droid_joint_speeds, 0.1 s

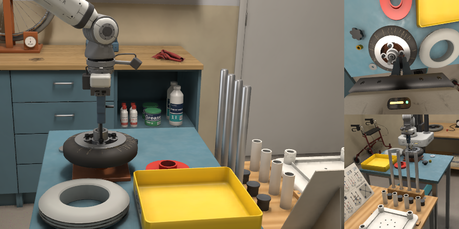R joints -22 25 100 0 55 -154, 548 200 164, 0 0 -100, -7 -100 0, 5. Torso joints 489. Base. Camera 511 -932 534, 18 94 -30, 98 -18 4

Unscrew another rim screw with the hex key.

[0.00, -0.04, -0.03, 0.00, 0.07, -0.05, 1.00, 0.000, 0.000, 0.000, 0.00]
